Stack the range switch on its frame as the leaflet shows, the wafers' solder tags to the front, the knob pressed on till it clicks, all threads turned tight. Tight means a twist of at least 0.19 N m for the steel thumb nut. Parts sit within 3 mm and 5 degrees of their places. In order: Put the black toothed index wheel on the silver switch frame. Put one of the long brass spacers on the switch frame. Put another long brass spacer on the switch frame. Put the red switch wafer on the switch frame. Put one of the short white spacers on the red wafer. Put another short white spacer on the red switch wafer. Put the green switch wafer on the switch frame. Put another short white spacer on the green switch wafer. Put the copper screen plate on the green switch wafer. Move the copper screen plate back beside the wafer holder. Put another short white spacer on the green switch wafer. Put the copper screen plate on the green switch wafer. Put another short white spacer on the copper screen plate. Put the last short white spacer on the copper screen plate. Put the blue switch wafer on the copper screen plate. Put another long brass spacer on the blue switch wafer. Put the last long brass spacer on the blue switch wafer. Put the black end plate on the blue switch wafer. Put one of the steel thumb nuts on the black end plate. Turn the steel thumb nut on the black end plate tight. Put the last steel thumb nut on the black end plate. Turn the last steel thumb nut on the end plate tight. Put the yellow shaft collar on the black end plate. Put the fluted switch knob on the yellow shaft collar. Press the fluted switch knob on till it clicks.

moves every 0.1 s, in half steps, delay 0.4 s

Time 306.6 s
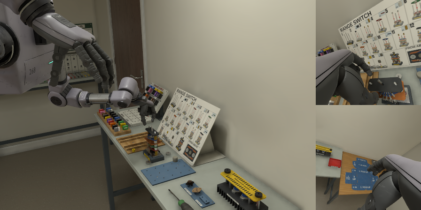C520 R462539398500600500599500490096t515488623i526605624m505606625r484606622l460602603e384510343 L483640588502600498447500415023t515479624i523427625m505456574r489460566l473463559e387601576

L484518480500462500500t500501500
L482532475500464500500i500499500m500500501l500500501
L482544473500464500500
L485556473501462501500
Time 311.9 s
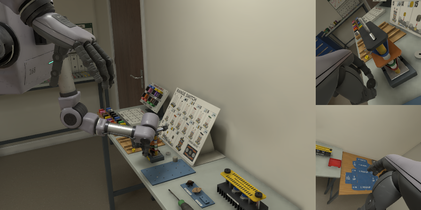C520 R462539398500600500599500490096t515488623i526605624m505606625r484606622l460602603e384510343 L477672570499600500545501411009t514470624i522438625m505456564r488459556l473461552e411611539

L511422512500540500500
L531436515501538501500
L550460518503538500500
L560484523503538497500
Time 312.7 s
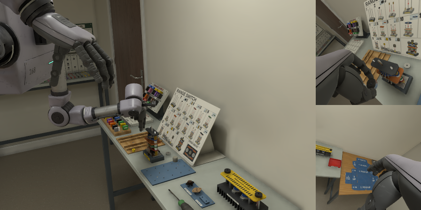C520 R462539398500600500599500490096t515488623i526605624m505606625r484606622l460602603e384510343 L478642574497600501491500400009t514470624i522438625m505455563r488458556l472461551e396611545

L514508506500508497500
hold
hold
hold
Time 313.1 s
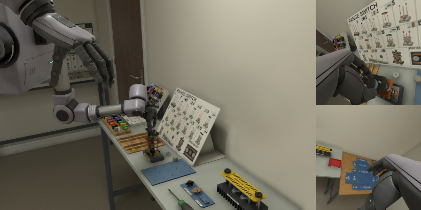C520 R462539399500600500599500490096t515488623i526605624m505606625r484606622l460602603e384510343 L488644578500600503469502405009t515470624i522438625m505455563r488457556l472460551e399610551

L506506503501500501500
L510512505500500503500
L508514503500500503500
L501514501
L500518500500502500500
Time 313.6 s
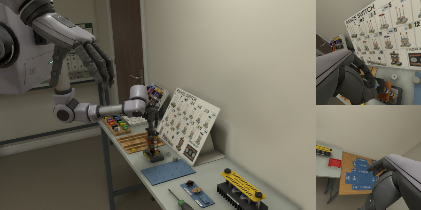C520 R462539398500600500599500490096t515488623i526605624m505606625r484606622l460602603e384510343 L489645579501600503467503406009t515470624i522438625m505455563r488457556l472460551e399610552

L500516500
L500510500500508500500
L500502500500516500500
L500500500500526500500
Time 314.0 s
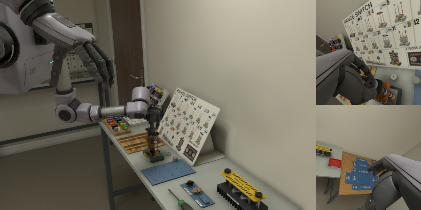C520 R462539398500600500599500490096t515488623i526605624m505606625r484606622l460602603e384510343 L491648580499600503467503406009t515470624i522438625m505455563r488457556l472460551e401610552

L500502500500532500500
L500502500500534500500
L501500501500534500500
L501500501500534500500
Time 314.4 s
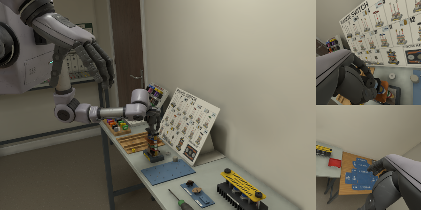C520 R462539398500600500599500490096t515488623i526605624m505606625r484606622l460602603e384510343 L491650580499600503461503408009t515470624i522438625m505455563r488457556l472460551e399610553

L500502500500532500500
L500502500499526499500
L500502500499518499500
hold
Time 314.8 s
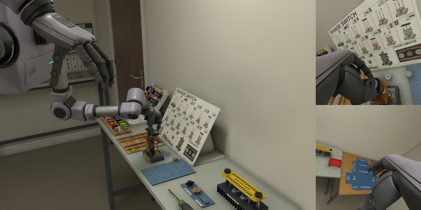C520 R462539398500600500599500490096t515488623i526605624m505606625r484606622l460602603e384510343 L491650580500600503440503420009t515470624i522438625m505455563r488457556l472460551e394608558

L501500499
hold
hold
Lt501493498i499507498
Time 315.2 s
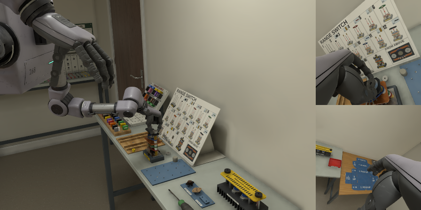C520 R462539399500600500599500490096t515488623i526605624m505606625r484606622l460602603e384510343 L491650580501600503426503433009t516471624i522438625m505455563r488457556l472460551e390606564

Lt501498500i500502500
Lt500501500i500499500
L500502500
Lt500501500i500499500
Li500499500
Lt500503500i500497500
Lt501507500i501493500m500501503r500501503l500501502
Lt500509500i501491500m500501507r500502506l500501504
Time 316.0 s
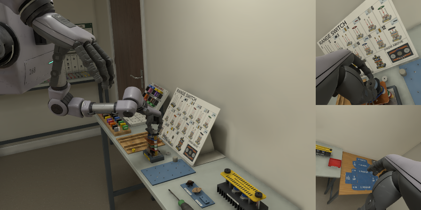C520 R462539398500600500599500490096t515488623i526605624m505606625r484606622l460602603e384510343 L491650580501600503426503433011t515472624i522437625m505455563r488457556l472460551e390606564

Lt500506500i501492500m500502507r500503507l500501504
Lm500500506r500501506l500501505
Lt500501500m500500505r500500504l500501504
Ll500501504
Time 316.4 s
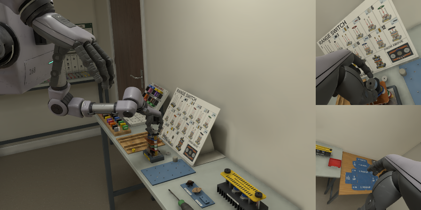C520 R462539398500600500599500490096t515488623i526605624m505606625r484606622l460602603e384510343 L491650580501600503426503433018t515477624i522432626m505456564r488458558l472460552e390606564

L499500499504500496500r500500502
L497502497507500490500
L493506496513500485500
L492506497516500479500
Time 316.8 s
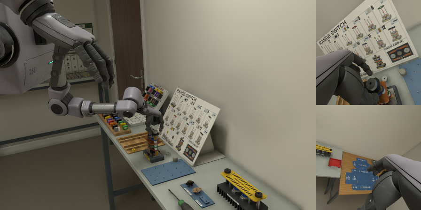C520 R462539398500600500599500490096t515488623i526605624m505606625r484606622l460602603e384510343 L491650580501600503426503433025t515481624i523425625m505457573r489460565l473462558e390606564

L490508493518500478500
L492508494518500478500
L495506494515500481500
L495504494512500486500
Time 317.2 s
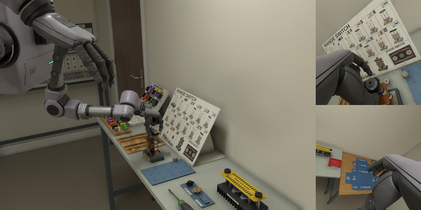C520 R462539398500600500599500490096t515488623i526605624m505606625r484606622l460602603e384510343 L491650580509599510426514434025t515481624i523425625m505457574r489460566l473462559e387606561

L496502484
L497502473
L494500473499502499500
L485500476
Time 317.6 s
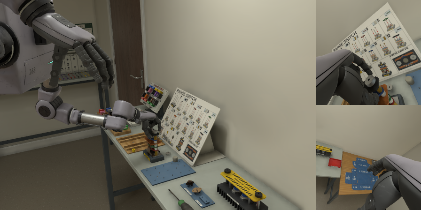C520 R462539398500600500599500490096t515488623i526605624m505606625r484606622l460602603e384510343 L490651579524595521430532436025t515481624i523425625m505457574r489460566l473462559e380606556

L478500485500500500500
L472502491i500504500
L470502503
L473502515i500504500
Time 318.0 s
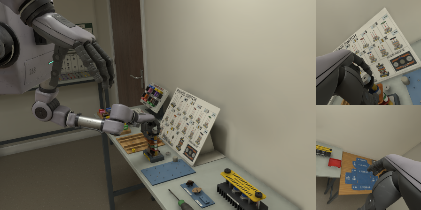C520 R462539398500600500599500490096t515488623i526605624m505606625r484606622l460602603e384510343 L488652574526594523430534437026t515481624i523424626m505457574r489460566l473462559e378606550

L475502529i500504499
L483502538
L503500533
L513500526i501494501
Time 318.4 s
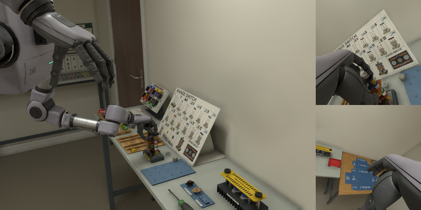C520 R462539398500600500599500490096t515488623i526605624m505606625r484606622l460602603e384510343 L485651571526594522430534438027t515482624i523423626m505457574r489460566l473462559e374605548

L523500519i501491502
L532500511i501488502
L537500498i501487502
L536498483i501489501
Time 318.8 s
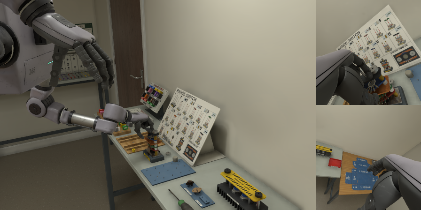C520 R462539399500600500599500490096t515488623i526605624m505606625r484606622l460602603e384510343 L482652578525594523430534438021t515482624i522434624m505457574r489460566l473462559e371603555

L521500475
L508500476i500502500
L496500476i500505500
L487500477
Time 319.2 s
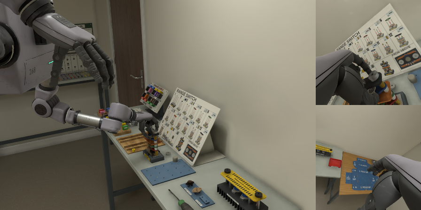C520 R462539399500600500599500490096t515488623i526605624m505606625r484606622l460602603e384510343 L488652579526594523430534437027t515481624i523422626m505457574r489460566l473462559e376605556

L478500485
L475502494
L473502503i500503499
L470502515i500504499
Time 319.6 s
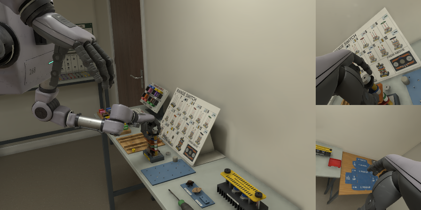C520 R462539398500600500599500490096t515488623i526605624m505606625r484606622l460602603e384510343 L488652574525594523430534437027t515482624i523423626m505457574r489460566l473462559e378606550

L474502528i500505499
L481502538i500501500
L503500533i500497501
L515500527i501495501
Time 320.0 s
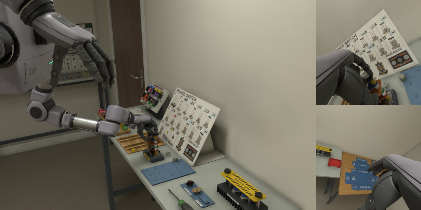C520 R462539398500600500599500490096t515488623i526605624m505606625r484606622l460602603e384510343 L485652571527594522429534438026t515482624i523424626m505457574r489460566l473462559e374605548

L525500521i501491502
L532502511i501488502
L535500497i501486502
L534498484i501489501
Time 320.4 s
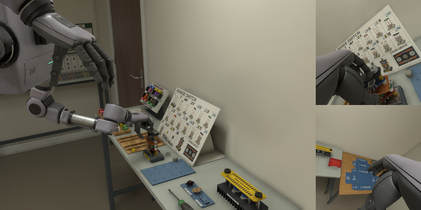C520 R462539398500600500599500490096t515488623i526605624m505606625r484606622l460602603e384510343 L482652578525594523430534438021t515481624i522434624m505457574r489460566l473462559e371603554

L521500475
L508500476i500502500
L496500476i500505500
L488500478
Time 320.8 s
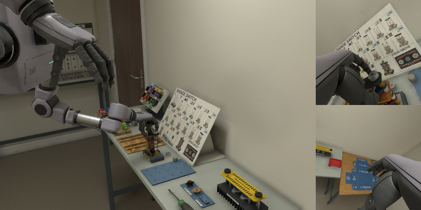C520 R462539399500600500599500490096t515488623i526605624m505606625r484606622l460602603e384510343 L487652579526594523430534437027t515481624i523422626m505457574r489460566l473462559e376605556

L479500484
L473502492i500503499
L470502503i500503499
L473502515i500504499
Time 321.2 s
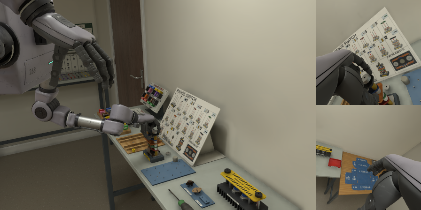C520 R462539398500600500599500490096t515488623i526605624m505606625r484606622l460602603e384510343 L488652574525594523430534437027t515482624i523422626m505457574r489460566l473462559e378606550

L474502528i500505499
L482502536
L503500533i500497501
L515500527i501494501
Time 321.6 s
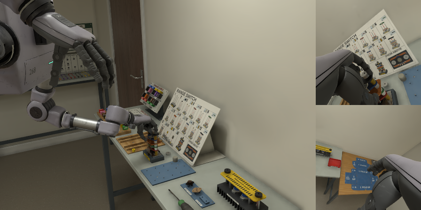C520 R462539398500600500599500490096t515488623i526605624m505606625r484606622l460602603e384510343 L485652571526594522429534438026t515482624i523424625m505457574r489460566l473462559e374605548

L525500521i501491502
L532502511i501488502
L535500497i501486503
L534498484i501489502
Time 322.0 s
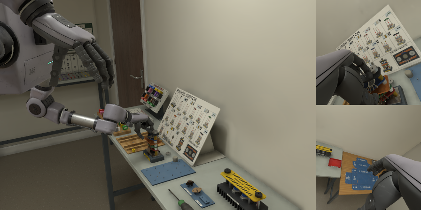C520 R462539398500600500599500490096t515488623i526605624m505606625r484606622l460602603e384510343 L482652578525594523430534438021t515482624i522434624m505457574r489460566l473462559e371603554

L519500477
L508500476i500503499
L498500474i500505499
L489500477
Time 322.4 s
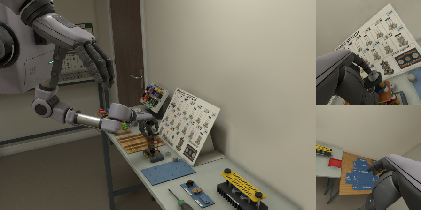C520 R462539399500600500599500490096t515488623i526605624m505606625r484606622l460602603e384510343 L487652579526594523430534437027t515481624i523422626m505457574r489460566l473462559e376605556

L478500485i500503500
L473500492
L472502505
L473502515i500504499
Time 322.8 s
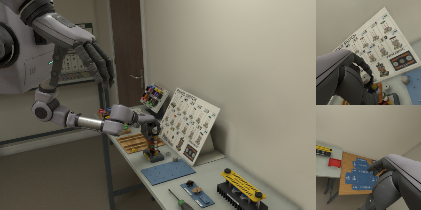C520 R462539398500600500599500490096t515488623i526605624m505606625r484606622l460602603e384510343 L488652574525594523430534437027t515482624i523423626m505457574r489460566l473462559e378606550

L474502528i500505499
L479504539
L502500534i500497500
L515500527i501494501
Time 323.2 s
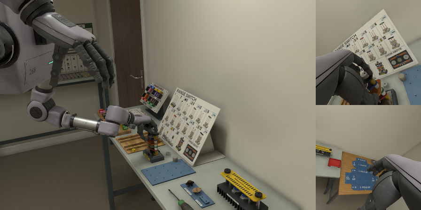C520 R462539398500600500599500490096t515488623i526605624m505606625r484606622l460602603e384510343 L485652571527594522429534438026t515482624i523424626m505457574r489460566l473462559e374605548

L523500519i501491502
L531502512i501488502
L525500504i501487502
L517498498i501489501
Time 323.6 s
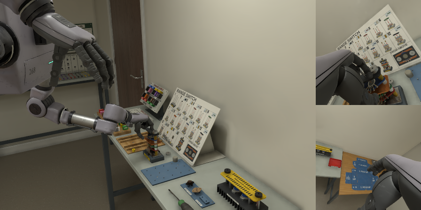C520 R462539399500600500599500490096t515488623i526605624m505606625r484606622l460602603e384510343 L482652578525594523430534438021t515482624i522434624m505457574r489460566l473462559e371603554

hold
Li500502500
L501500499i500505500
L510500493
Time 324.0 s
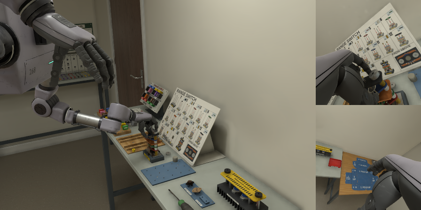C520 R462539399500600500599500490096t515488623i526605624m505606625r484606622l460602603e384510343 L486652580526594523430534437027t515481624i523422626m505457574r489460566l473462559e375604557

L517500489
L514500492i500503499
L504500496
hold
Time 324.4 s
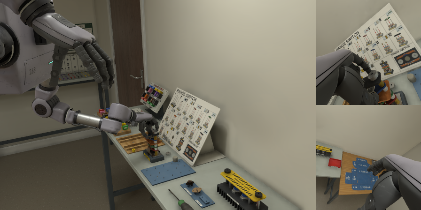C520 R462539398500600500599500490096t515488623i526605624m505606625r484606622l460602603e384510343 L486652580525594523430534437027t515482624i523423626m505457574r489460566l473462559e376604557

Li500501500
L500500497
L502500487i500502500
L502498479i500502500
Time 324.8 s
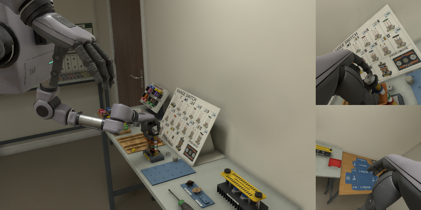C520 R462539398500600500599500490096t515488623i526605624m505606625r484606622l460602603e384510343 L489652578525594523430534437026t515482624i523425625m505457574r489460566l473462559e378606554

L495500474
L487500477i500503500
L478500482
L473500492
L472502505
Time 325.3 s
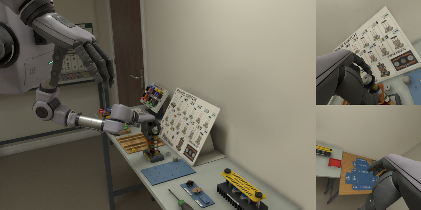C520 R462539398500600500599500490096t515488623i526605624m505606625r484606622l460602603e384510343 L489652575525594523430534437026t515482624i523424626m505457574r489460566l473462559e378606552

L473502515i500503500
L475502529
L488502534
L503500530i500496500
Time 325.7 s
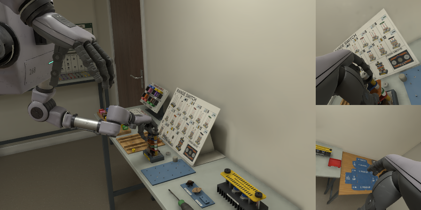C520 R462539398500600500599500490096t515488623i526605624m505606625r484606622l460602603e384510343 L485652572526594522430534438026t515482624i523425626m505457574r489460566l473462559e375606548

L513502526i501493501
L525502521i501490501
L532500511i501487502
L537500498i501486502
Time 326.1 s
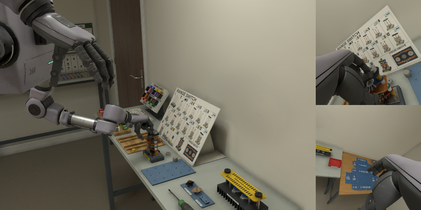C520 R462539398500600500599500490096t515488623i526605624m505606625r484606622l460602603e384510343 L481652576526594523430534438022t515482624i522433625m505457574r489460566l473462559e371603553

L536498486i501488501
L517500486
Li500502500
Li500505500
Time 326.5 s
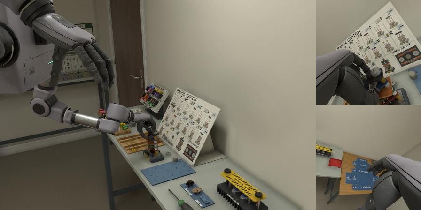C520 R462539399500600500599500490096t515488623i526605624m505606625r484606622l460602603e384510343 L485653580525594523430534437025t515481624i523427626m505457574r489460566l473462559e374604557

hold
L501500499
L503500489i500502499
L503500480
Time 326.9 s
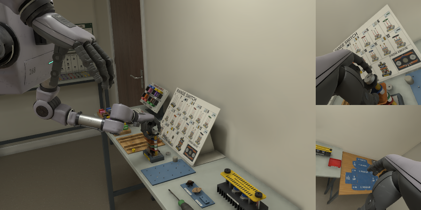C520 R462539398500600500599500490096t515488623i526605624m505606625r484606622l460602603e384510343 L489652578525594523430534437028t515481624i523421626m505457574r489460566l473462559e378606554

L496500476
L489500477i500502500
L481502482
L475502491i500503500
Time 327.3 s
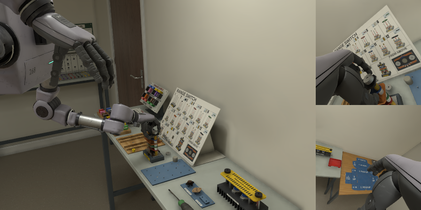C520 R462539398500600500599500490096t515488623i526605624m505606625r484606622l460602603e384510343 L489652577525594523430534437026t515482624i523424625m505457574r489460566l473462559e378606553

L472500502
L471502510i500503500
L474502525
L482502531i500499501
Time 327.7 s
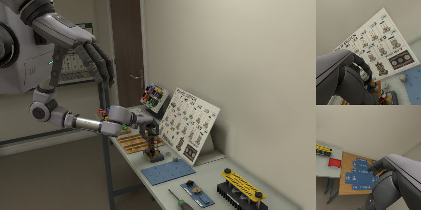C520 R462539398500600500599500490096t515488623i526605624m505606625r484606622l460602603e384510343 L487652572526594523430534437026t515482624i523424625m505457574r489460566l473462559e377606548

L501500530
L510500529i501494501
L519500523i501491501
L526502516i501488502
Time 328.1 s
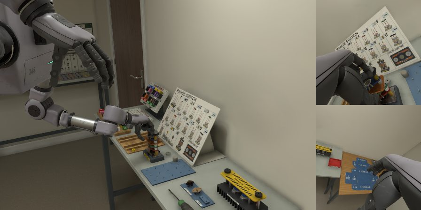C520 R462539398500600500599500490096t515488623i526605624m505606625r484606622l460602603e384510343 L482653574526594523430534438023t515482624i522431625m505457574r489460566l473462559e372604550

L534502504i501485502
L536502494i502484502
L536502480i502480502
L535502470i502477503
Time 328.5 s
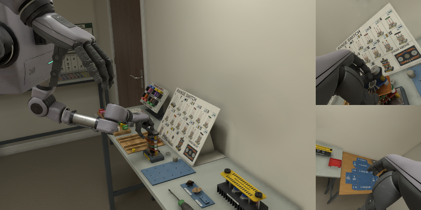C520 R462539399500600500599500490096t515488623i526605624m505606625r484606622l460602603e384510343 L483652579525594523430534437020t515481624i522435624m505457574r489460566l473462559e372603556

L532502459i502474503
L530500453i503473503
L512500489499500499500t500499500 B500500500
L519498494i502479502
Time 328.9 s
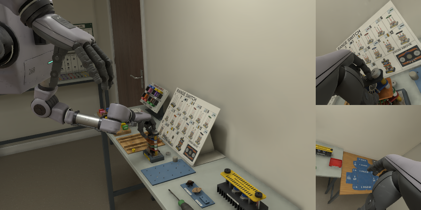C520 R461539399500600500599500490096t515488623i526605624m505606625r484606622l460602603e384510343 L484653581524594525431534436020t515481624i522437623m505457574r489460566l473462559e376605555

Li501489500
Li499509500
Li499517499
Li499516499
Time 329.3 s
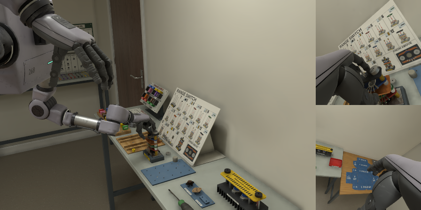C520 R462539399500600500599500490096t515488623i526605624m505606625r484606622l460602603e384510343 L484653579524594525433534434031t515481624i524414626m505457574r489460566l473462559e375605552

Li499513499
L496502498i499514499
Li499515498
Li499516498
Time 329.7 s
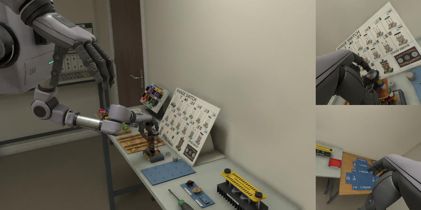C520 R462539399500600500599500490096t515488623i526605624m505606625r484606622l460602603e384510343 L486653578524594525432534435029t515481624i524415626m505457574r489460566l473462559e376605552

Li499517498
Li499518497
Li498519497
Li498520496
